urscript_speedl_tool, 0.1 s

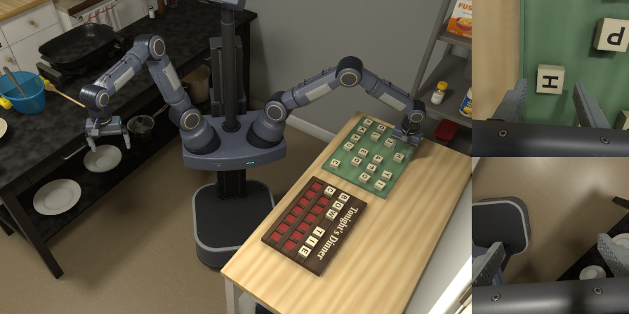R -464 1039 1062, 0 100 0, -99 0 -12, 110. L 683 1280 1255, 0 100 0, -80 0 60, 54. Base. Camera 1338, -1 72 69, 100 2 0

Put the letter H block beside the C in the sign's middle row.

speedl(in_tool([0.000, 0.000, 0.000, 0.00, 0.00, 0.00]), a=5) # right
rq_move(0) # right
speedl(in_tool([0.000, 0.001, 0.098, 0.00, 0.00, 0.00]), a=5) # left
rq_move(130) # left
set_base([0.000, 0.000, 0.00])
